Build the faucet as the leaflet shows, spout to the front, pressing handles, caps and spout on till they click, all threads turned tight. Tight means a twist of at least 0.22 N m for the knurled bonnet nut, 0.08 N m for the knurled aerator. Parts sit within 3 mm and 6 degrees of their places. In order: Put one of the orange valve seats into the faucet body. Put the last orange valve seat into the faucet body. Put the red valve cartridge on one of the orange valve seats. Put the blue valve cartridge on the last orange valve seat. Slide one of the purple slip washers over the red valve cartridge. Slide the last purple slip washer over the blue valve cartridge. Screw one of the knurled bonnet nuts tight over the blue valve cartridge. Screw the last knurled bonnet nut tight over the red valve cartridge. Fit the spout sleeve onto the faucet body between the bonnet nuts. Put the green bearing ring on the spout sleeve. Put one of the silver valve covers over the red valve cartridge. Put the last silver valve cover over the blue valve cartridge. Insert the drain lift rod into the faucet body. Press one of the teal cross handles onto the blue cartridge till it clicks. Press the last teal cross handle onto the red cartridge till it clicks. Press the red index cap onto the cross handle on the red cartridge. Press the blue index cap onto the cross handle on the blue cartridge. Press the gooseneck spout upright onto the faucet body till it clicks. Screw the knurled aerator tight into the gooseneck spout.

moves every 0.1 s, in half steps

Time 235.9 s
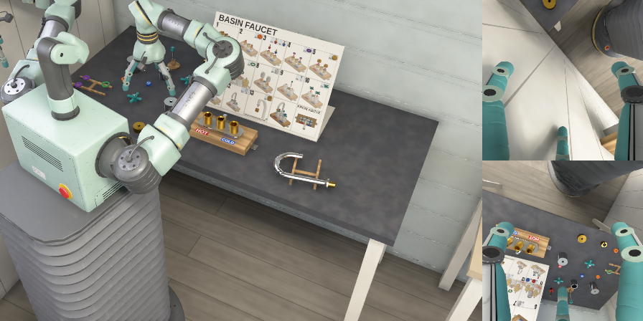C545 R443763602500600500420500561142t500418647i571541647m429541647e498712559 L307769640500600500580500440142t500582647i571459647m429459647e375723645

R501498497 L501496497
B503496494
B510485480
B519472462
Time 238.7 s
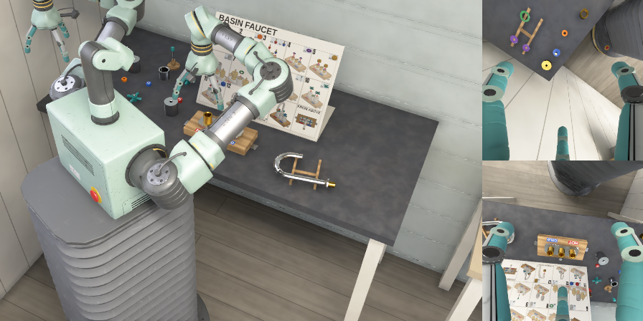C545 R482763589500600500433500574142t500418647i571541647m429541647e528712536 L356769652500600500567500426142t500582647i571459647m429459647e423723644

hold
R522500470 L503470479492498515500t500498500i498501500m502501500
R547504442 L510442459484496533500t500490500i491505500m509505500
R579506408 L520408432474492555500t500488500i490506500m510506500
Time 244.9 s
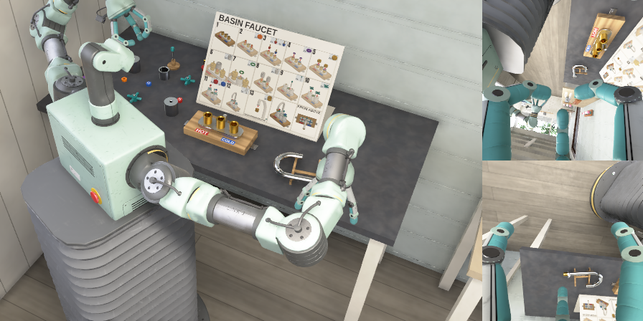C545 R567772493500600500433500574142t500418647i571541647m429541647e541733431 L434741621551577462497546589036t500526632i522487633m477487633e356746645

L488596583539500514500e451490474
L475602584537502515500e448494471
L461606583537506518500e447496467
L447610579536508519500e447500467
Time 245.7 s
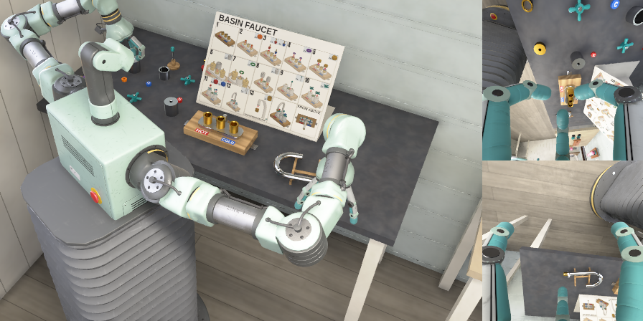C545 R567772493500600500433500574142t500418647i571541647m429541647e541733431 L419779649531595493501507600036t500526632i522487633m477487633e337746634

Re503502503 L409606536520520525500e458514465
Re503502503 L408602526516522524500e461520465
L410596516511524522500e462520467
Re504500504 L415594506510524520500e465520467
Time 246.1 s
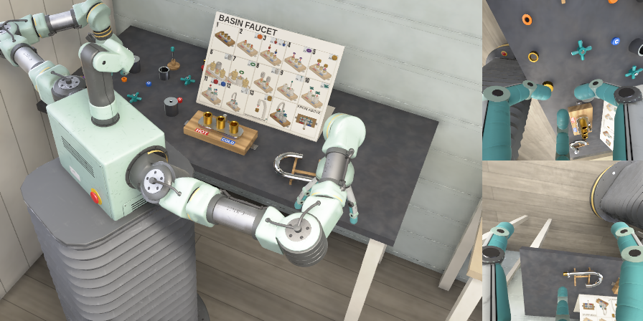C545 R567772493500600500433500574142t500418647i571541647m429541647e541733431 L404797655517598500514498599036t500526632i522487633m477487633e329748627

L419588499506522519500e469520466
L427578493505522517500e472518469
L434570489502520514500e479518473
L441562485501520513500e480518475
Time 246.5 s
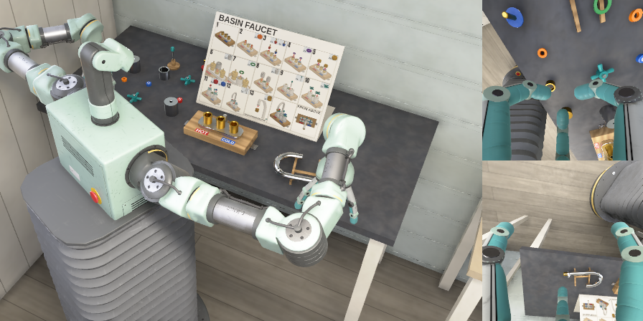C545 R567772493500600500433500574142t500418647i571541647m429541647e541733431 L390812654507600501528497596036t500526632i522487633m477487633e324751621

L450554486499518511500e486518481
L460544485499516508500
L468534485501512507500
L477524489500508506500
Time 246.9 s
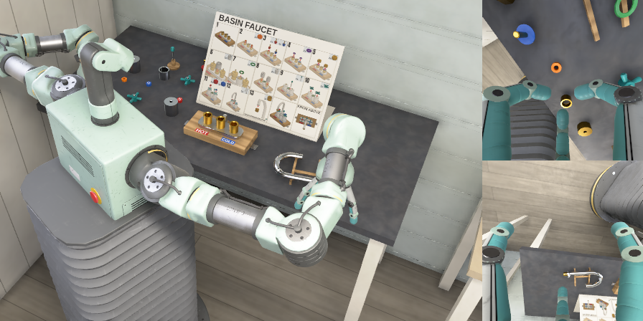C545 R567772493500600500433500574142t500418647i571541647m429541647e541733431 L383821652501600500537499593036t500526632i522487633m477487633e321754618

L485514492
hold
hold
hold
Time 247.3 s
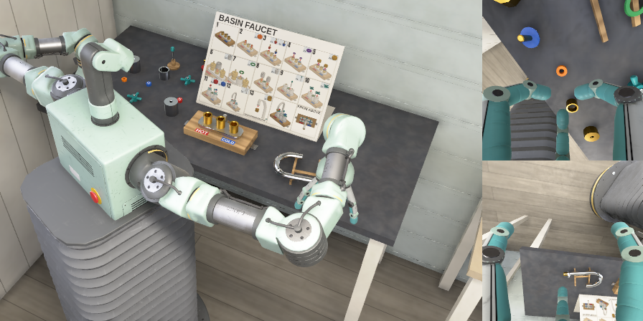C545 R567772493500600500433500574142t500418647i571541647m429541647e541733431 L381823651500600500538500592036t500526632i522487633m477487633e320754617

L490514506501492499500
L481530514501486499500e499514496
L478550517500482500500
L482560516500486500500
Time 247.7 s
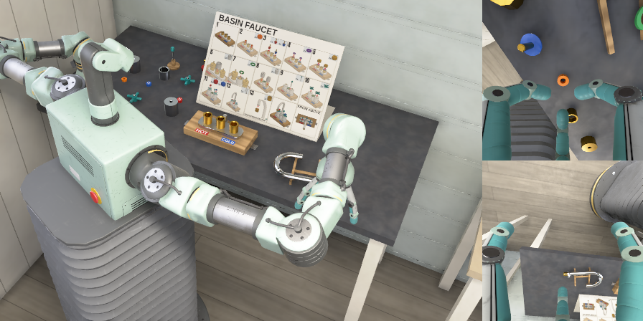C545 R567772493500600500433500574142t500418647i571541647m429541647e541733431 L378829653500600500531500595036t500526632i522487633m477487633e320755616

L488562508
L494558502
L499544499
L500532497
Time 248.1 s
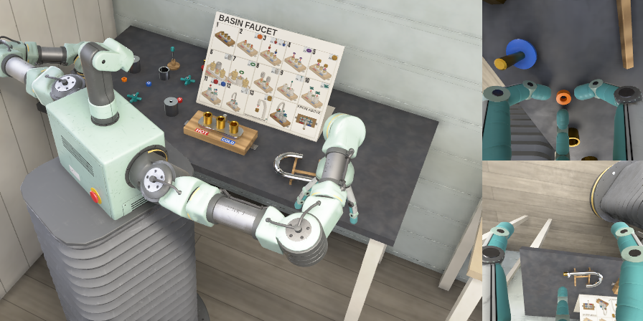C545 R567772493500600500433500574142t500418647i571541647m429541647e541733431 L378838654500600500529500596036t500526632i522487633m477487633e322756618

hold
L499506499
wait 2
Li501500501
hold
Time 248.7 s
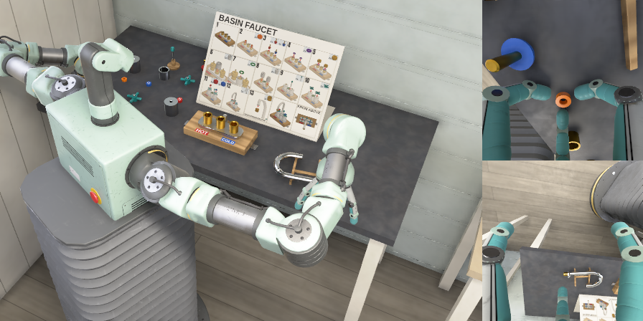C545 R567772493500600500433500574142t500418647i571541647m429541647e541733431 L378839654500600500529500596036t500526632i522487632m478487632e322756619

L499498499t500500501
L497490497
L496488498t500492501i494504501m506504501
L497488500t500488500i490506500m510506500
L499492499t500488500i489506500m511506500
